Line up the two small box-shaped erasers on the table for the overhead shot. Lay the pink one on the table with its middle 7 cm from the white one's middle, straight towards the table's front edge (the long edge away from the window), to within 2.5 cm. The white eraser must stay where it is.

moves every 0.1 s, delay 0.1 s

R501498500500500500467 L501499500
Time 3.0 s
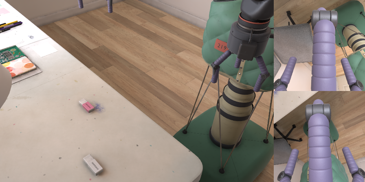C539 R471582458500600500435500576102e528484513 L563600386500600500435500576102e625479405

R500502494500498500500
R498509484500495501500
R495519471499492501500
R493529460499489502500
R491537453499487502500
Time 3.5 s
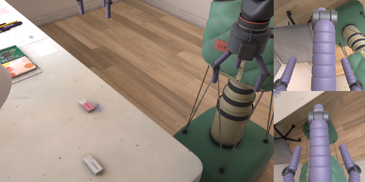C539 R470585453500600500431500572080e526486510 L563600386500600500435500576102e625480405

R491542450499486502500
R491546450499486502500 L501498501
R491548450499486503500
R491550452498486503500
R491551454498487503500
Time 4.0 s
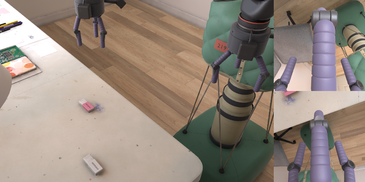C539 R466602434498600499419499559069e519499495 L563600386500600500435500576102e625479405

R492553456498487502500
R492554457498486502500
R493553461498486502500
R494550465498487503500
R495541473499488503500
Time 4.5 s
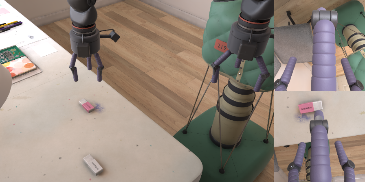C539 R463623417496600497410498543069e514518480 L563600386500600500435500576102e625479405

R496532481499490503500
R498520488499492502500
hold
hold
R500500500
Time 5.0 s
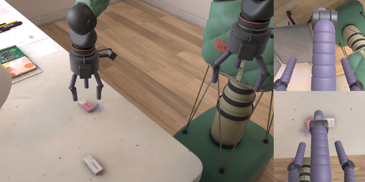C539 R461633411494600495406496533069e514530474 L563600386500600500435500576102e625479405

hold
hold
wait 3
R501496502
hold
hold
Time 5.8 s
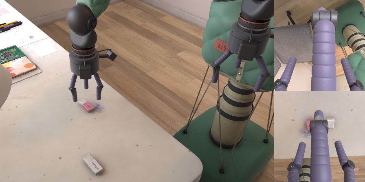C539 R461633411494600495406496533069e514530474 L563600386500600500435500576102e625479405

hold
hold
R501507501
R501515501
R501523502
R500526502
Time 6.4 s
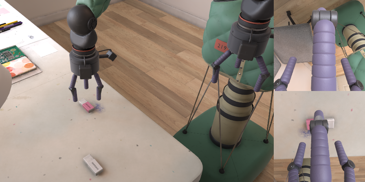C539 R461635411494600495406496533069e513531474 L563600386500600500435500576102e625479405

R500523502500500499500
R501517501
R500509500
R501504501
hold
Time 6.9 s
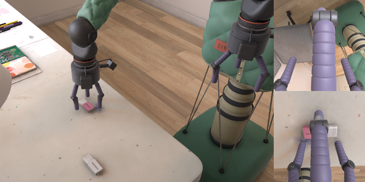C539 R461643411495600495406497533069e513537472 L563600386500600500435500576102e625479405

hold
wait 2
R501498501500500500460
R501498501500500500460
R501498501500500500460
hold
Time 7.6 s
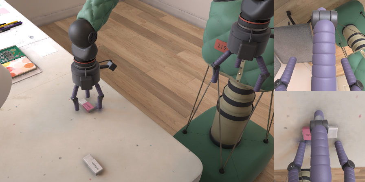C539 R461644411495600495406497533069e512538472 L563600386500600500435500576102e625479405

R501498500500500500460
R501498500500500500460
R501498500500500500466
hold
R500499501
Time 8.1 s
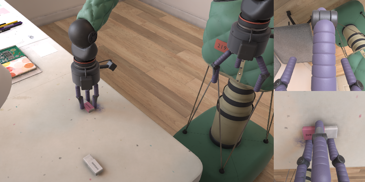C539 R461644411495600495406497533032e513538472 L563600386500600500435500576102e625479405

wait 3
R501499501
R502495500
R504487497
R509479489
R516473477500499501500
R525473464
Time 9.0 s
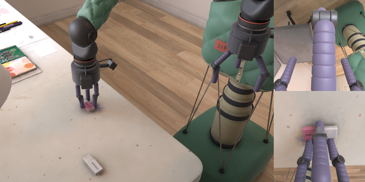C539 R462642410495600495406497533032e513536472 L563600386500600500435500576102e625479405

R533477453500499502500
R537484447499499502500
R539490444
R540497443
R540502443499499501500
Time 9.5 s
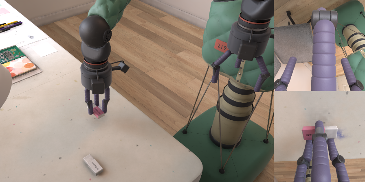C539 R473634394493600495405495532032e521534463 L563600386500600500435500576102e625479405

R538507446
R534512452498499501500
R527515463
R519516475
R510512487499500501500
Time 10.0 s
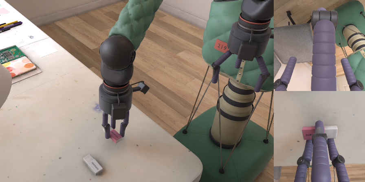C539 R487637374493600494405495531032e531546450 L564600386500600500435500576102e625479405

R505507495
hold
R501499501
hold
hold
hold
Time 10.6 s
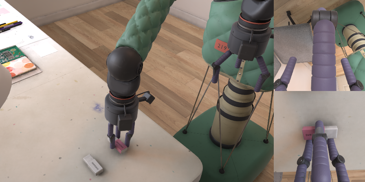C539 R489641370492599493405494531032e534552447 L564600386500600500435500576102e625479405

hold
hold
R500498503
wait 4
R501501502
R501505502
R501507502
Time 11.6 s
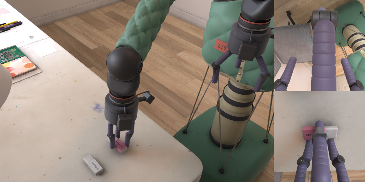C539 R489641370492599493405494531032e534552447 L564600386500600500435500576102e625479405

R501507502
hold
hold
hold
hold
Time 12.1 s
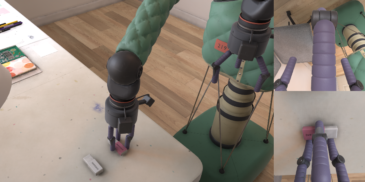C539 R489644370492599493405494531032e534554447 L564600386500600500435500576102e625479405

hold
R500499502500500499527
hold
hold
hold
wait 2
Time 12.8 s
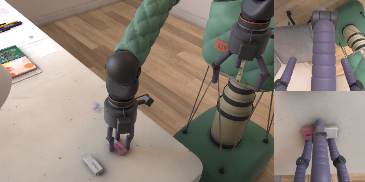C539 R489644370493600493405495531042e534555447 L564600386500600500435500576102e625479405

hold
hold
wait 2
R502489503
R504479504
R507465507
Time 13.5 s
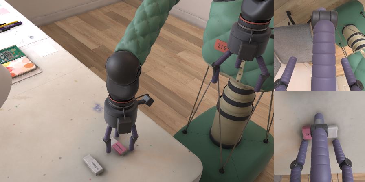C539 R489643370493600493405495531059e534555447 L564600386500600500435500576102e625479405

R512456512
R518451517
R523450521
R525455523500500500500
R524463522
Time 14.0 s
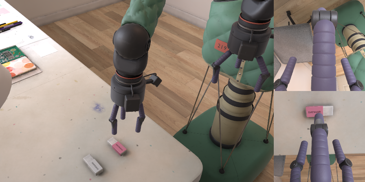C539 R494627374492599493405495531059e533534452 L564600386500600500435500576102e625479405

R519473518500500500500
R514482513
R508489508
hold
hold
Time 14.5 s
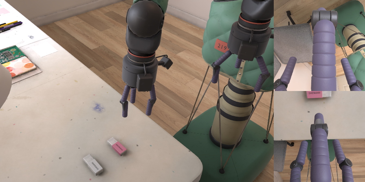C539 R500619380492599493405494531059e534519458 L564600386500600500435500576102e625479405

hold
hold
hold
hold
hold
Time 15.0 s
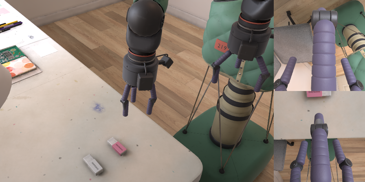C539 R500619380492599493405495531059e534519458 L564600386500600500435500576102e625479405

hold
hold
hold
hold
hold
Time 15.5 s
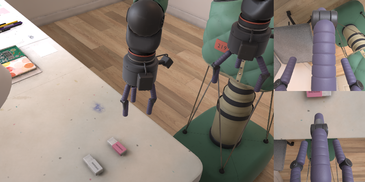C539 R500619380492599493405495531059e534519458 L564600386500600500435500576102e625479405

done
